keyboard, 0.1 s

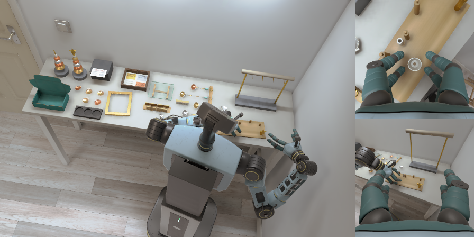R 608 1335 759, -22 34 91, 97 0 24, 112, tips 19 -66 131, 19 66 131, -19 66 131, -19 -66 131. L 431 1574 936, 42 87 25, 50 0 -87, 41, tips 19 29 131, 19 -29 131, -19 -29 131, -19 29 131. Base. Camera 1608, 5 85 53, 100 -6 0

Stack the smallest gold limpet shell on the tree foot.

L> d1 f2 w1 k3 j5
